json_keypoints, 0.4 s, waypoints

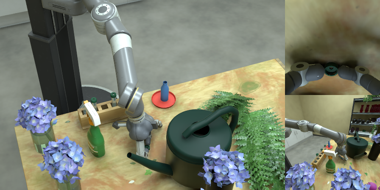R 674 -511 4, 19 8 -98, -24 97 3, 20, tips 0 -25 157, 30 122 160, 0 19 159, -30 113 166. Camera 1114 -1486 1378, -30 64 -71, 91 42 0
{"arm": {"points": [650.5, -519.9, 121.5, 678.4, -530.1, 3.5, 668.8, -491.0, 4.7], "thumb": [0.0, -24.8, 156.9], "index": [30.3, 121.5, 159.8], "middle": [0.0, 18.7, 159.2], "ring": [-30.3, 113.3, 165.9]}}

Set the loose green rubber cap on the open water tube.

{"arm": {"points": [650.7, -520.2, 131.4, 678.0, -528.8, 13.4, 669.1, -493.6, 14.4], "thumb": [0.0, -23.3, 156.8], "index": [30.3, 114.4, 165.5], "middle": [0.0, 16.5, 158.5], "ring": [-30.3, 110.3, 168.0]}}
